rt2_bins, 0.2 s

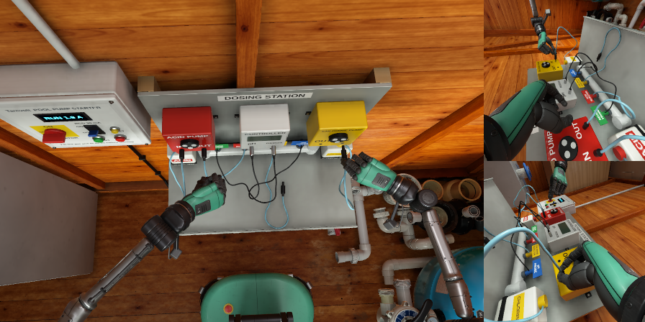R 576 -244 200, 70 37 -61, 6 82 57, 0, tips 14 37 124, 16 55 125, 7 44 66, -10 42 58, -22 41 53. L 524 146 260, 78 0 -63, 0 100 0, 10, tips 15 -29 124, 15 -65 125, 6 -43 74, -10 -40 66, -21 -39 59. Camera 333 77 1156, 26 -2 -97, -4 -100 1

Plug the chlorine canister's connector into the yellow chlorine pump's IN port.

0 129 128 128 128 128 128 255 128 128 128 128 128 128 128 128 128 128 128 128 128 128 128 128 128 128 128 128 128 227 128 128 128 128 128 128 128 128 128 128 128 128 128 128 128
